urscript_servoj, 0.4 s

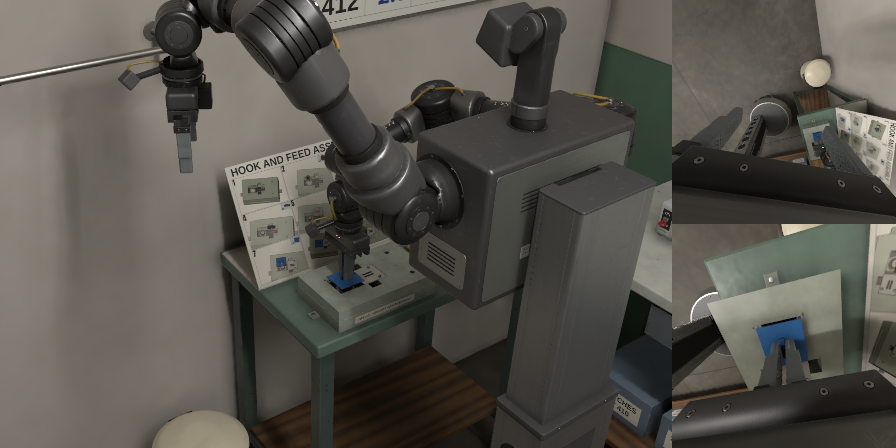R joints 83 -14 -109 77 -71 -3 92, 447 79 80, 0 0 -100, 100 -2 0, 7. L joints 3 147 2 107 -73 55 -5, 345 495 548, 0 0 -100, 86 -51 0, 110. Torso joints 818. Base. Camera -824 1043 1169, 69 -51 -52, -58 -81 2
servoj([1.4494, -0.2391, -1.9072, 1.3418, -1.2427, -0.0498, 1.6129]) # right
rq_move(239) # right
servoj([0.0480, 2.5650, 0.0436, 1.8609, -1.2713, 0.9675, -0.0870]) # left
rq_move(0) # left
set_torso([0.818])
set_base([0.000, 0.000, 0.0000])

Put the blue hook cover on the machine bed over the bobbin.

servoj([1.4437, -0.2380, -1.9106, 1.3386, -1.2380, -0.0550, 1.6089]) # right
rq_move(244) # right
set_base([0.000, 0.000, 0.0002])
